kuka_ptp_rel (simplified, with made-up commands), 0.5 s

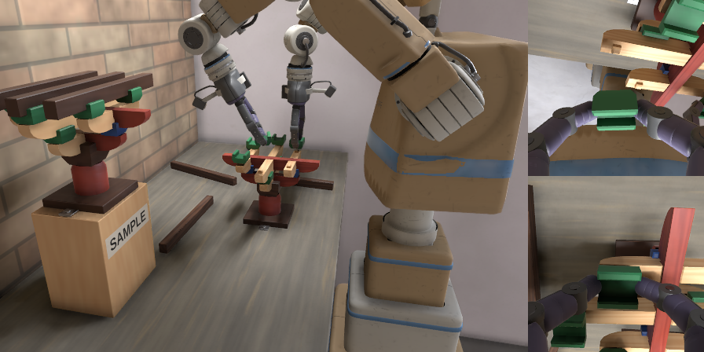R joints 131 -1 -101 109 -65 33 115, 289 -38 190, -1 0 -100, 2 100 0, 26, tips 0 -20 145, 0 23 146. L joints 139 2 -144 83 -27 81 -69, 345 121 241, -48 -13 -87, 26 -97 0, 27, tips 0 21 145, 0 -22 146. Torso joints 430. Base. Camera 160 937 487, 20 -91 -37, -98 -22 1

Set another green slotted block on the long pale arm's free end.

R: PTP_REL {A1 -1.29, A2 0.11, A3 -0.56, A4 0.67, A5 0.45, A6 -1.61, A7 0.30}
R: GRIP(11.6)
L: PTP_REL {A1 0.02, A2 0.02, A3 0.02, A4 0.05, A5 -0.01, A6 -0.03, A7 0.01}
L: GRIP(11.6)
